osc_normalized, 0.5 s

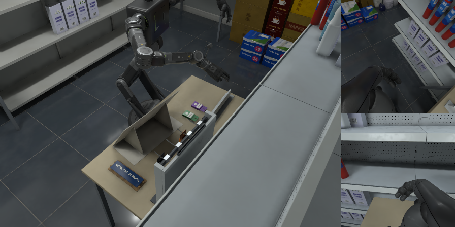R 591 -174 269, 26 56 -79, 93 -35 6, 63, tips 15 8 124, 24 86 125, 7 86 125, -10 40 66, -22 39 59. L 419 334 372, 26 -68 -69, -42 -72 55, 63, tips 15 -7 124, 24 -86 126, 6 -85 125, -10 -40 66, -21 -39 60. Base. Camera 903 -1482 1279, -32 62 -71, 89 45 0

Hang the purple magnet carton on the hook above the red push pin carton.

[-0.033, 0.000, -0.263, -0.102, 0.457, -0.315, -0.32, 0.000, 0.000, 0.000, 0.000, 0.000, 0.000, 0.000, 0.000, 0.000, 0.000, 0.000, 0.000, 0.000, 0.000, 0.000, 0.000, 0.000, 0.000, 0.000, 0.000, 0.000, -0.32, 0.000, 0.000, 0.000, 0.000, 0.000, 0.000, 0.000, 0.000, 0.000, 0.000, 0.000, 0.000, 0.000, 0.000, 0.000, 0.000, 0.000, 0.000]
